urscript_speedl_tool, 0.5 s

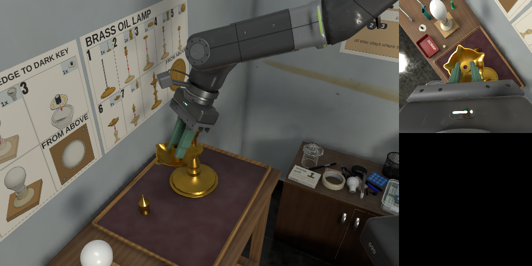R -51 463 572, -38 90 -21, -49 0 87, 22. Camera 693, 0 59 81, 100 0 0

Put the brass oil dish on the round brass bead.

speedl(in_tool([-0.045, 0.118, -0.169, 0.22, 0.00, -0.40]), a=5)
rq_move(255)
